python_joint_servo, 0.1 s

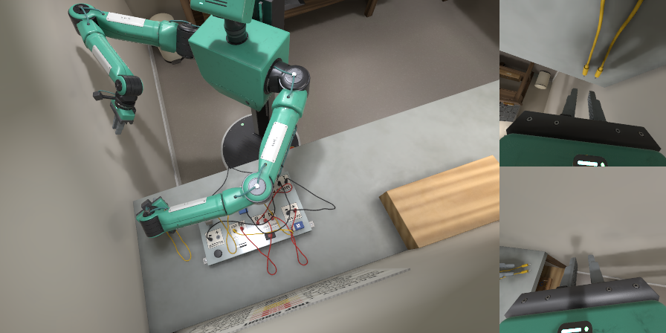R joints 123 60 -114 135 -120 87 98, 536 -304 211, 65 -27 -71, -39 -92 0, 22. L joints 81 14 -84 58 -58 71 107, 700 -51 70, -21 -66 -72, 95 -31 1, 22. Torso joints 554. Base. Camera 650 506 1033, -28 -28 -92, -54 84 -10
right.servo_j([2.150, 1.041, -1.996, 2.355, -2.093, 1.518, 1.711])
right.gripper.move(0.022)
left.servo_j([1.417, 0.249, -1.474, 1.017, -1.005, 1.234, 1.876])
left.gripper.move(0.022)
torso.move(0.554)
base.move(0.000, 0.000, 0.000)

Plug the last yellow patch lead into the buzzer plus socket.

left.servo_j([1.403, 0.246, -1.477, 1.008, -1.009, 1.227, 1.862])
